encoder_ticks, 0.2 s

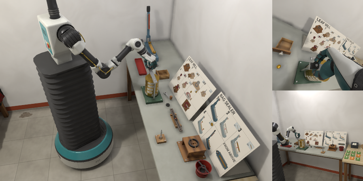R joints 25 8 97 -18 -94 38, 519 -350 220, 0 -1 -100, 70 -71 0, 26, tips 15 25 124, 24 67 126, 6 65 125, -10 40 66, -22 40 59. Torso joints 429. Base. Camera -392 -1488 1215, 43 63 -65, 82 -57 0
2334,2139,3157,1844,974,2477,26,15,25,124,24,67,126,6,65,125,-10,40,66,-22,40,59,429,0,0,2048

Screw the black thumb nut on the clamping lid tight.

2346,2122,3134,1798,961,2531,7,18,56,113,22,53,121,5,52,119,-10,40,64,-21,40,56,429,0,0,2048
